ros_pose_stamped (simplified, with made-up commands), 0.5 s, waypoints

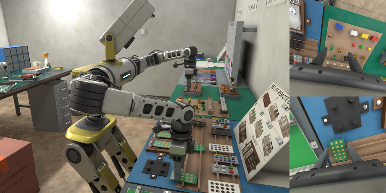R 413 -269 836, 0 0 -100, -1 100 0, 57. L 341 385 944, 0 0 -100, -8 100 0, 63. Base. Camera 518 -908 1300, -32 90 -30, 94 33 -1
right_pose: {position: {x: 0.4128, y: -0.2693, z: 0.8362}, orientation: {x: -0.006, y: 1.000, z: -0.001, w: 0.001}}
right_gripper: {position: 0.0574}
left_pose: {position: {x: 0.3408, y: 0.3853, z: 0.9444}, orientation: {x: -0.042, y: 0.999, z: -0.001, w: 0.001}}
left_gripper: {position: 0.0633}
base: {forward: 0.0000, left: 0.0000, turn_left: 0.000}

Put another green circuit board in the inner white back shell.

right_pose: {position: {x: 0.4129, y: -0.2692, z: 0.8237}, orientation: {x: -0.005, y: 1.000, z: -0.001, w: 0.001}}
left_pose: {position: {x: 0.3408, y: 0.3854, z: 0.9444}, orientation: {x: -0.041, y: 0.999, z: 0.000, w: 0.000}}
base: {forward: 0.0001, left: 0.0000, turn_left: -0.001}
